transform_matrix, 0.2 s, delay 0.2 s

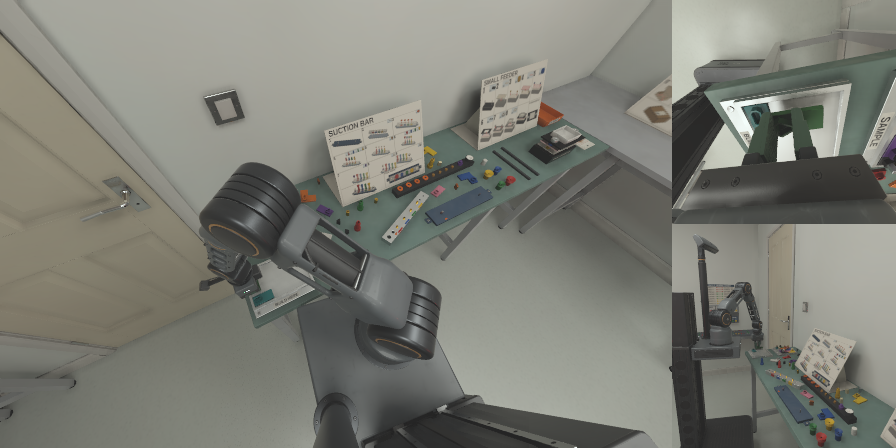R 316 325 52, 0 -1 -100, 98 17 -1, 21. Base. Camera 7 146 785, 52 -16 -84, -30 -95 0
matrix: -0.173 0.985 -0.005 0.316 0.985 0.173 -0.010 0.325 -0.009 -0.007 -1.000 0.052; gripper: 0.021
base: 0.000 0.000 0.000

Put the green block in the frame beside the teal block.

matrix: -0.179 0.984 -0.004 0.315 0.984 0.179 -0.007 0.326 -0.006 -0.006 -1.000 0.051; gripper: 0.000
